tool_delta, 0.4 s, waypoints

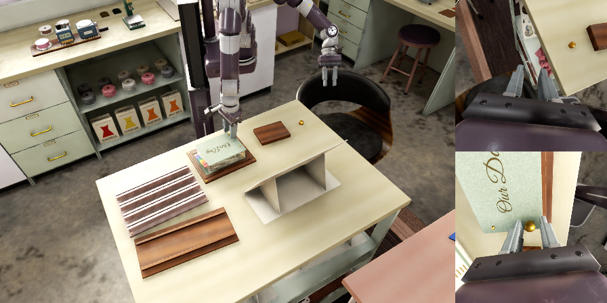R -42 930 975, -5 100 -1, -55 -2 83, 34. L 411 906 1240, -1 74 -67, -100 1 2, 30. Base. Camera 1011, -4 73 68, 100 6 0

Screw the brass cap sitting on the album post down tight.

R498498501502495444500 L500500500500500500500 B500500500
